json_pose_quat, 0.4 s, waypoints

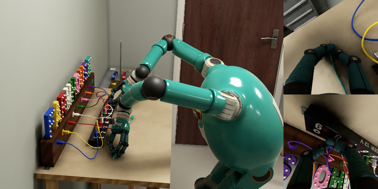R 620 -161 905, 70 8 -71, -44 83 -34, 0, tips 0 -9 144, 12 -5 141, -12 11 147. L 525 299 870, 11 70 -71, 86 -42 -29, 0, tips 0 7 144, 12 3 141, -12 -13 148. Base. Camera 308 1719 1744, 7 -92 -39, -100 -9 3
{"right": {"position": [0.620, -0.161, 0.905], "rotation": [0.372, -0.280, 0.882, -0.073], "gripper": 0.000, "thumb": [0.000, -0.009, 0.144], "index": [0.012, -0.005, 0.141], "middle": [-0.012, 0.011, 0.147]}, "left": {"position": [0.525, 0.299, 0.870], "rotation": [0.306, -0.812, -0.440, -0.231], "gripper": 0.000, "thumb": [0.000, 0.007, 0.144], "index": [0.012, 0.003, 0.141], "middle": [-0.012, -0.013, 0.148]}, "base": [0.000, 0.000, 0.000]}

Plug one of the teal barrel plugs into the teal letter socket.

{"right": {"position": [0.619, -0.160, 0.906], "rotation": [0.369, -0.280, 0.883, -0.074], "thumb": [0.000, 0.019, 0.126], "index": [0.012, -0.015, 0.134], "middle": [-0.012, -0.016, 0.133]}, "left": {"position": [0.526, 0.299, 0.870], "thumb": [0.000, -0.017, 0.129], "index": [0.012, 0.014, 0.135], "middle": [-0.012, 0.022, 0.128]}}
